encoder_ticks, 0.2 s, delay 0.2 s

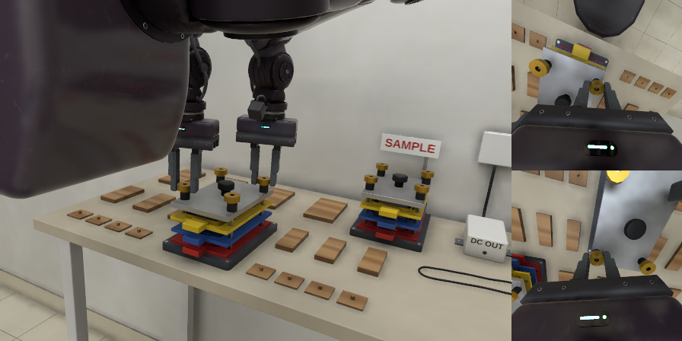R joints 103 16 -110 90 -73 12 147, 490 -46 119, 0 0 -100, -29 96 0, 26. L joints 128 11 -133 122 -43 16 -149, 366 54 119, 0 0 -100, -29 96 0, 26. Torso joints 743. Base. Camera -201 -371 354, 86 43 -28, 46 -89 6
3214,2235,793,3075,1214,2182,3716,26,3506,2168,539,3436,1557,2230,350,26,743,0,0,2048

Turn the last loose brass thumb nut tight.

3213,2236,795,3074,1211,2182,3729,42,3508,2167,538,3436,1560,2232,334,40,743,0,0,2048
